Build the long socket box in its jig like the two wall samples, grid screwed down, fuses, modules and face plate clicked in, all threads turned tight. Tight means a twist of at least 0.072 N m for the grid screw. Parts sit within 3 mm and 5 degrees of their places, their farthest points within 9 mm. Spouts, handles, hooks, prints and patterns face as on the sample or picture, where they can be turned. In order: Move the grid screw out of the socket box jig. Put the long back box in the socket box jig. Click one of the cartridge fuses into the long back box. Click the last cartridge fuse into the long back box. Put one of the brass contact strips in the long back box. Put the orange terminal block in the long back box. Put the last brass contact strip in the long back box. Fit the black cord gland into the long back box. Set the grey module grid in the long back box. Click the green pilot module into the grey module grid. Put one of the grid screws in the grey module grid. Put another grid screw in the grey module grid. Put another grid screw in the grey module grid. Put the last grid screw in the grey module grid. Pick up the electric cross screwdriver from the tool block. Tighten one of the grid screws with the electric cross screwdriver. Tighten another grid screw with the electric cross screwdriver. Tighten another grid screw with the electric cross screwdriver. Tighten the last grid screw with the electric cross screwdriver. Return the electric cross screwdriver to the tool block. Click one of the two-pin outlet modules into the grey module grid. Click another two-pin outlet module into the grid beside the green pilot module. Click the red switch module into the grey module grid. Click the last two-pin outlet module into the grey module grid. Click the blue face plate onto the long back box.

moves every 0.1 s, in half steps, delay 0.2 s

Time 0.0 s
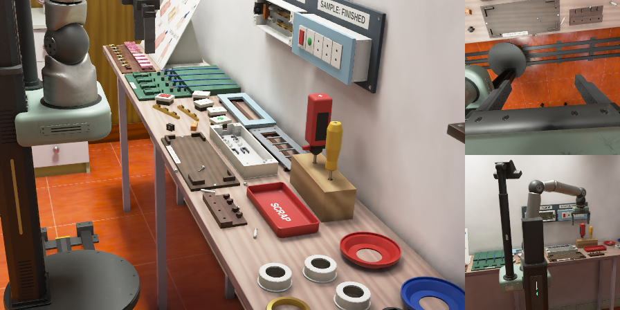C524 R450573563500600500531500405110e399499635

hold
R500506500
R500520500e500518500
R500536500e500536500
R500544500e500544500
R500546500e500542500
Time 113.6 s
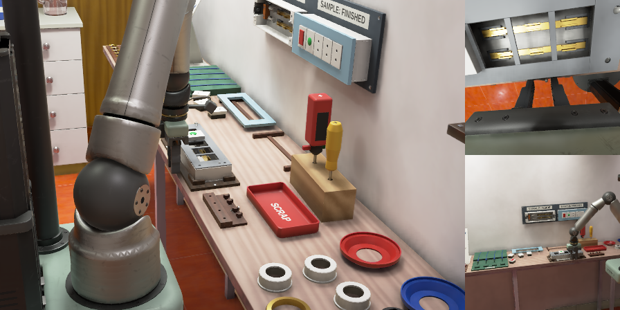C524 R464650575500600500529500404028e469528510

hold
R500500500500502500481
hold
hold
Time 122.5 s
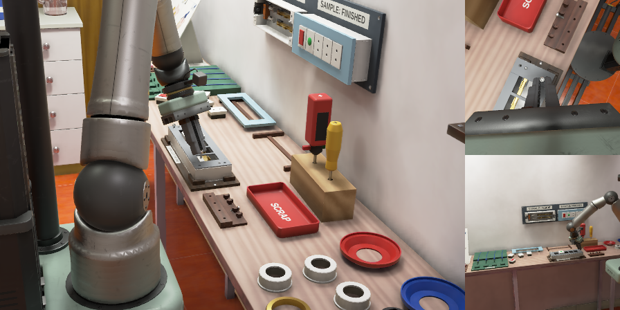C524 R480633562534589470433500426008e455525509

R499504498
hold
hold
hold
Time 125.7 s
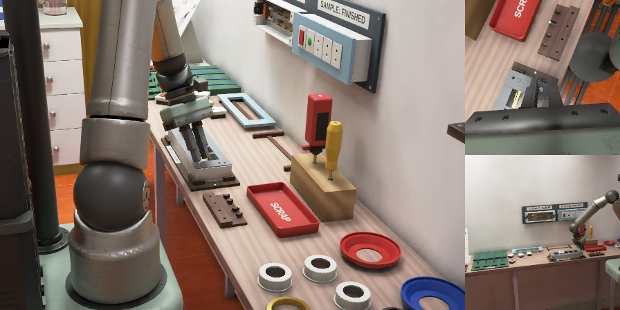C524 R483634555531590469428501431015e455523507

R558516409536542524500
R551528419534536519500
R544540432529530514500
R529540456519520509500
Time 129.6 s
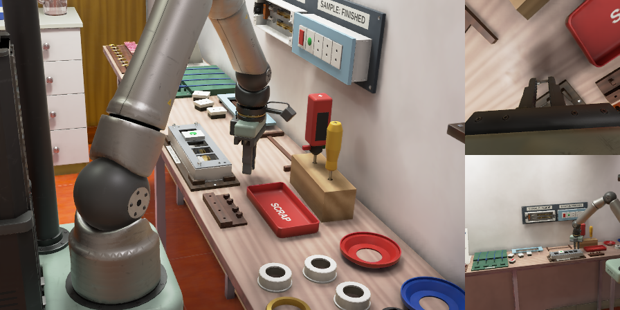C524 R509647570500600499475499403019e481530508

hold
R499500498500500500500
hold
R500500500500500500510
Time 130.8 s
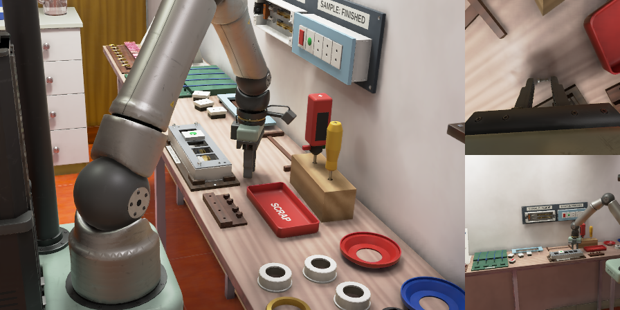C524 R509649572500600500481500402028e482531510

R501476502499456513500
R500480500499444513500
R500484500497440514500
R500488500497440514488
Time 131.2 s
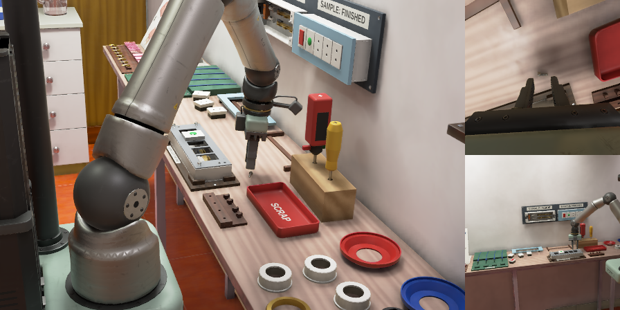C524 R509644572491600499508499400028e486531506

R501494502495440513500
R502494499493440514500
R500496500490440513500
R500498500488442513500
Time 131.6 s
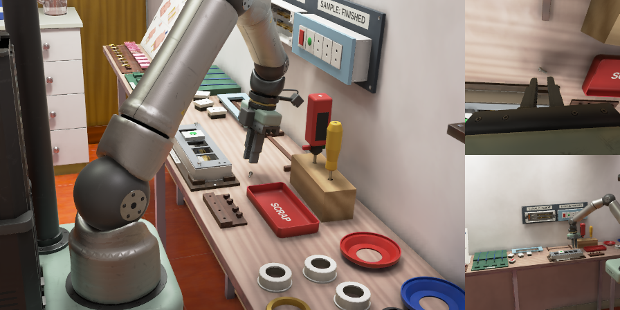C524 R509641572483598489552500415016e492534506

R500500500481444517500
R502502499475448517500e525554544
R500504500466454518500
R500504500460458519500
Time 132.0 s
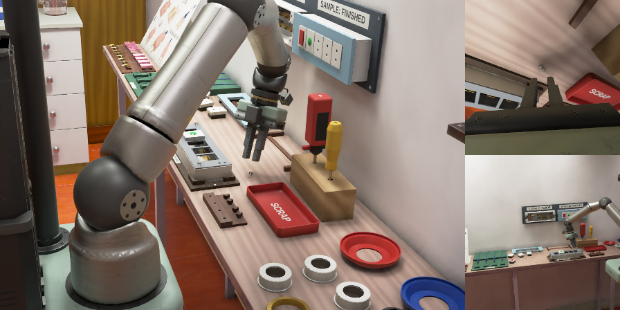C524 R509640572481594473581500441016e497542512

R498506501455464516500
R499508498455470512500
R500512500463478509500
R500512500474486504500
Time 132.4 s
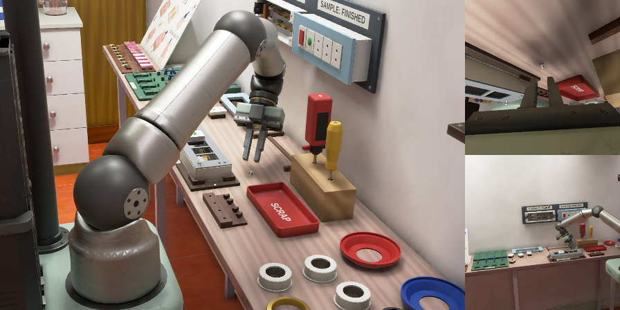C524 R509641572483576437596500474016e500559526

R499516498487492501500
R499518498
hold
hold
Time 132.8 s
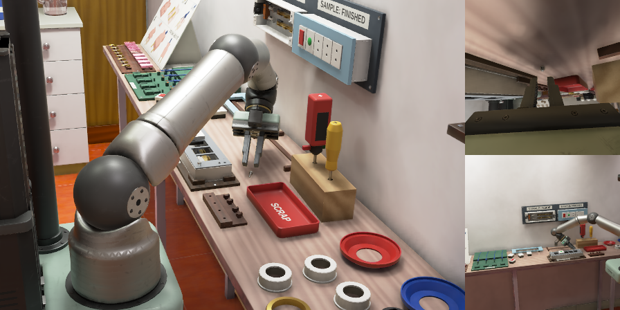C524 R509645572487564425599500483016e497571535

hold
R501508502500506500500
R501516502500510500500
R503516501500508500500
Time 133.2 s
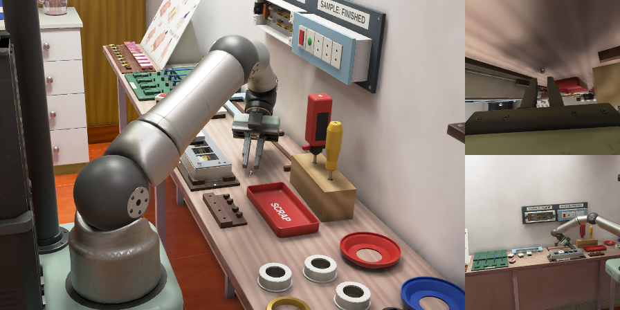C524 R509645572487564425598500483016e497572535

R500512500
R500510500
R500504500
hold
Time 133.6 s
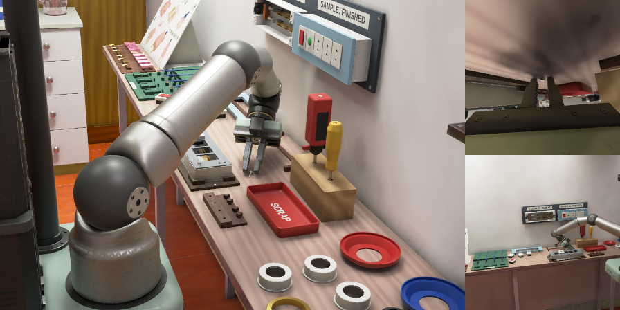C524 R510649572483564425598500478016e498575536

R500500500500500500484
hold
hold
hold
hold
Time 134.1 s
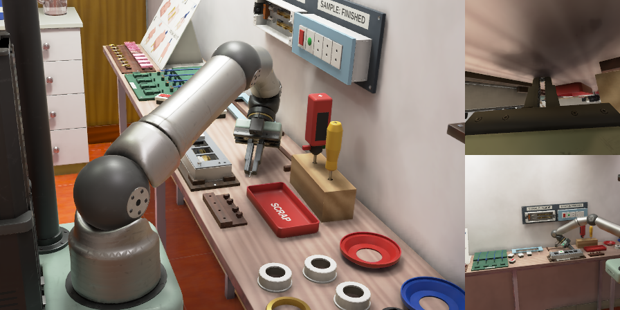C524 R510649572483564425598500478008e498575536

hold
R500488500502502499500
R497474499506506500500
R491464495519514494500
R486460493532524489500
R484464492541532485500
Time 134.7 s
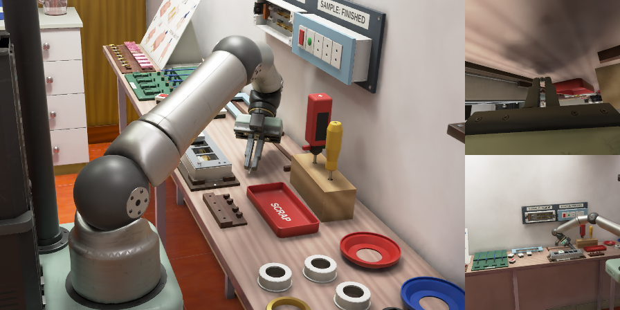C524 R509646572482566427597500476008e499572534

R481472491544534482500
R479476491544534480500
R481480491542536476500
R481486491542536472500
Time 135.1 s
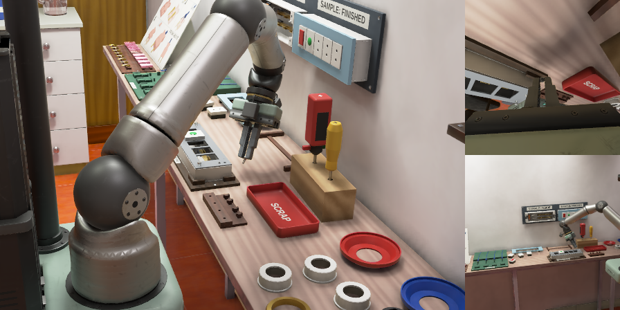C524 R505638570478588458588499452008e498548519

R479486491539536469500
R481488491536536466500
R481490491535534464500
R479492491532534461500
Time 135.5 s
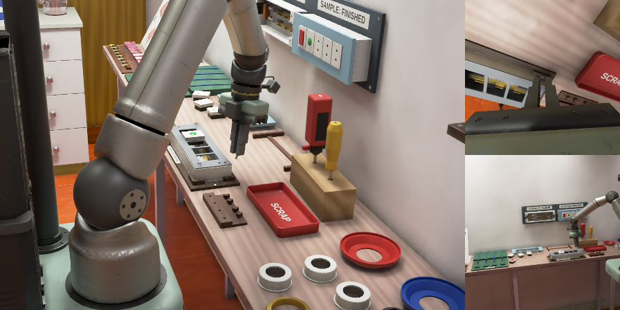C524 R501635568493599492571499429008e487528501

R481494491528536458500
R482494492525534460500
R482494492521530461500
R484500493515526468500
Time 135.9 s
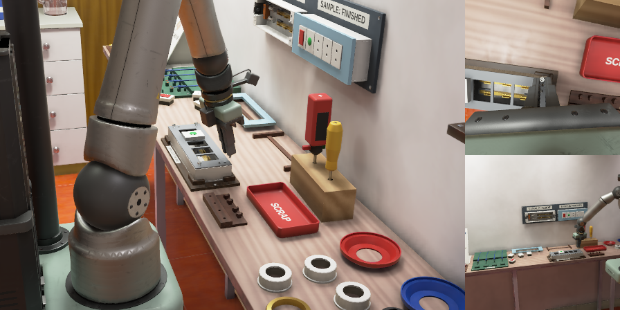C524 R496633565524596513549499413008e469518492

R490502496512522476500
R495508498507514484500
R497512499
R500510500
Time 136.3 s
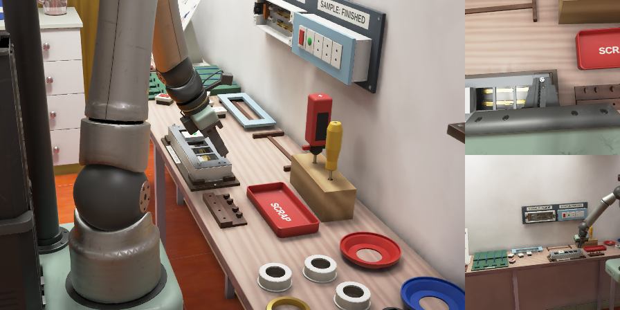C524 R493633564547587517533500406008e458516492

hold
hold
hold
R500502500503500501500
R500506500506500500500
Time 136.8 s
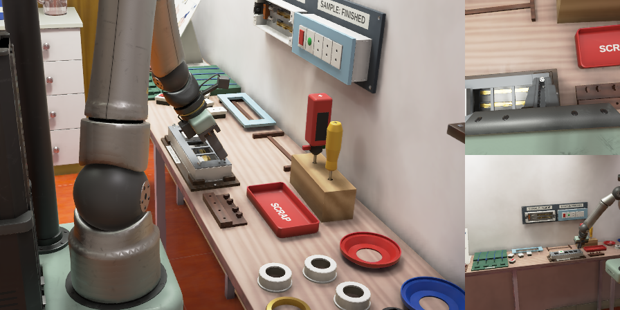C524 R493635564548586516532500405008e457517494

R500510500
R498510501
R501510502
hold
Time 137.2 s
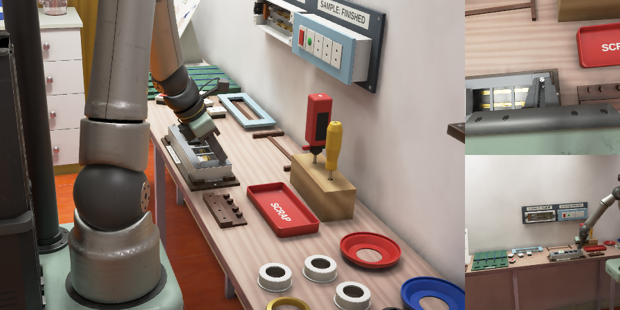C524 R493636564549585519532503405008e457517495

R500502500
hold
hold
R500500500501500502510
R500500500500500500507
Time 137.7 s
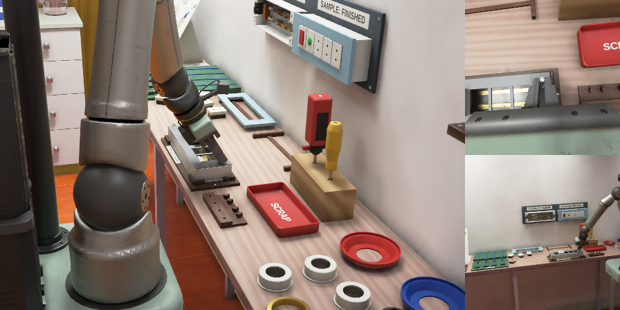C524 R493638564549585519532503405008e457518496

hold
R501492502
R502478499
R509458496501500502500
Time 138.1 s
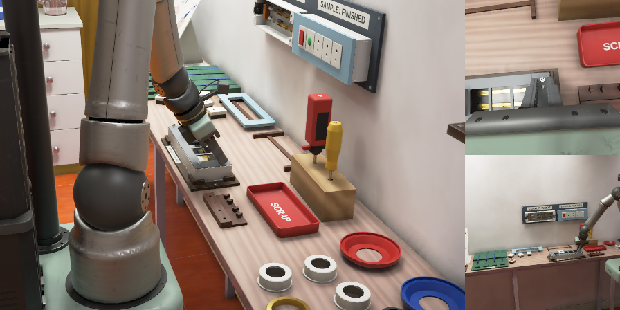C524 R493638564549585519532503405015e457518496

R521438493500500504500
R546426485497502508500
R571424477494504511500
R588434472495504513500
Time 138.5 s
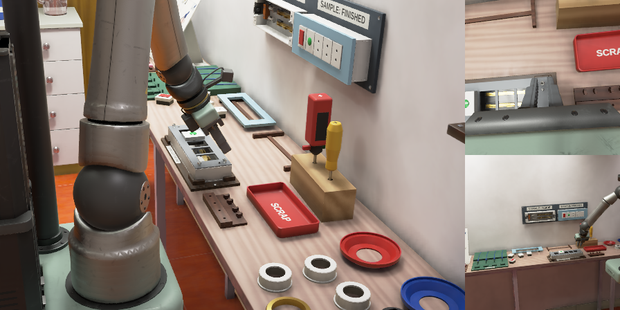C524 R495631564548586519532503405015e457515488

R598446470493504514540
R602458469491504515540
R598466470493502514540
R583476475495502513515
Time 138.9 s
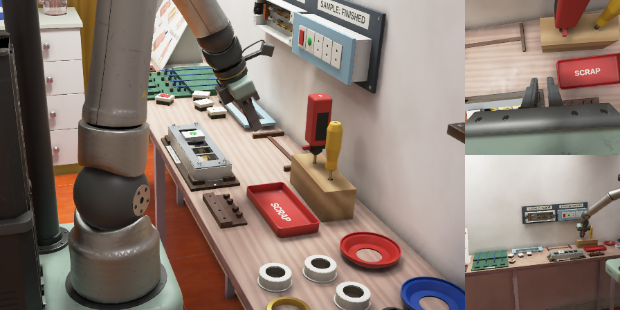C524 R511615558540590514529502404015e461513479

R561484481495502509500
R533492491497500503500
R509498496
R500500500500500500500
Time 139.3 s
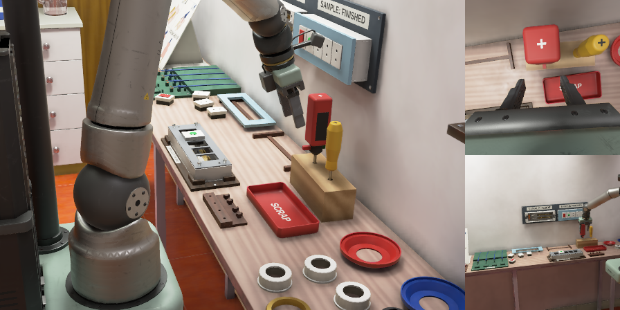C524 R532608552530595508527500404059e467514480

hold
hold
hold
R515500505
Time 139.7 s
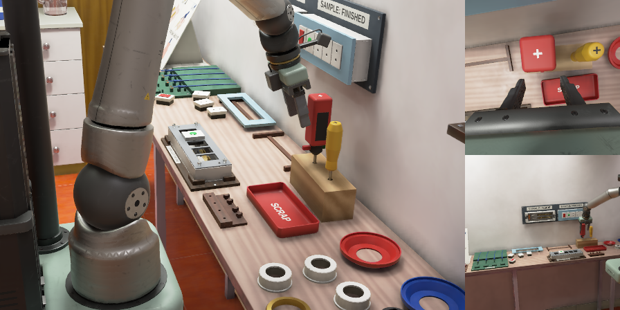C524 R534607551529595508527500404059e467514480

R532500509
R537502511500498500500
R532500510
R525500509
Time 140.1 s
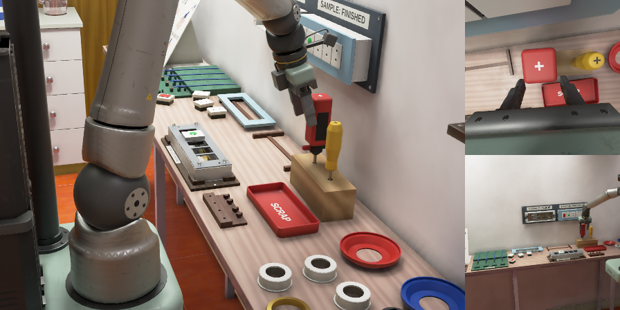C524 R538608553529595508527500404059e469515482

R520500507
R512500502
hold
R500500500
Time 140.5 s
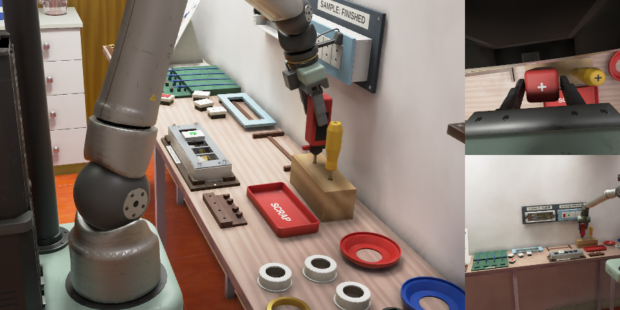C524 R543607554529595508528500404059e473516485

R498500501500500500469
hold
R500500500
hold
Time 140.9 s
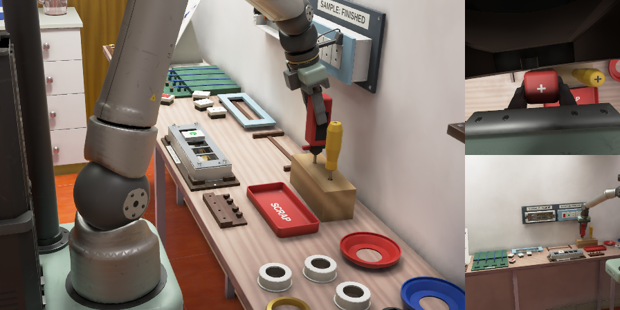C524 R543608554529595508528500404041e473516485

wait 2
R495476498500500496500
R488454496503500492500
R482440494504500490500
R481436495504500490500
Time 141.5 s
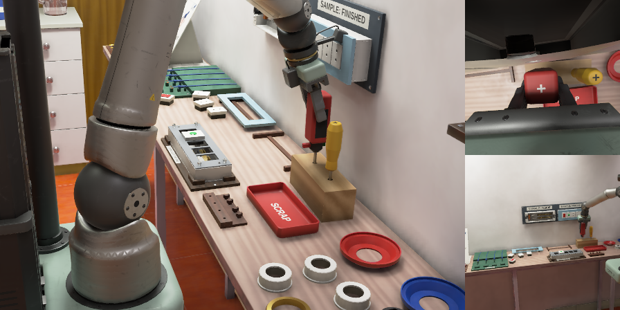C524 R543604554532595509528500404042e472516484

R478436494503500490500
R470444491502500495500
R443466493
R412484497499500503500
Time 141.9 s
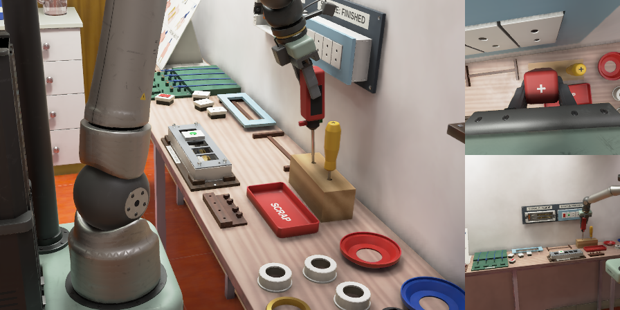C524 R538591553538592511528500404042e465513477

R395492517498500505500
R392494536497500508500
R388498544497498510500
R392504542497498510500
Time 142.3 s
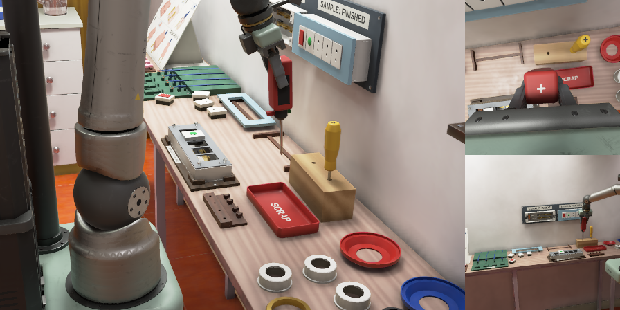C524 R518588555536593511527500404042e458511470

R410514535497500508500
R433524526498500505500
R462524513500500504500
R486520503
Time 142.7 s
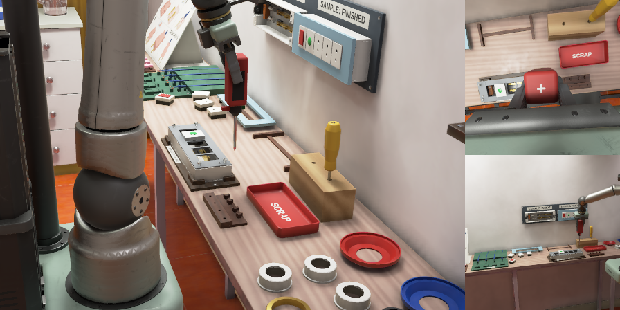C524 R499589562530595509528500404042e456511473

R500510500
hold
hold
R500502500499500498500
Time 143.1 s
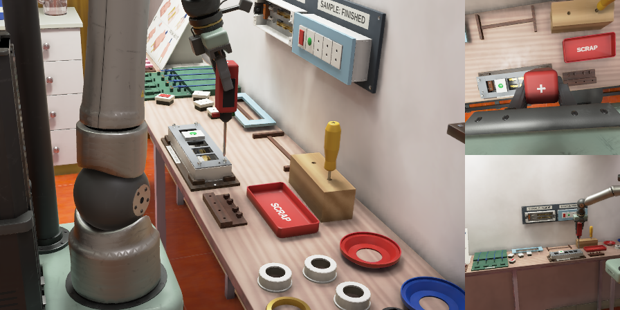C524 R494594564528596508528500404042e457511475

R498508501500500496500
R496510502
R497512499
R500514500
R501518502
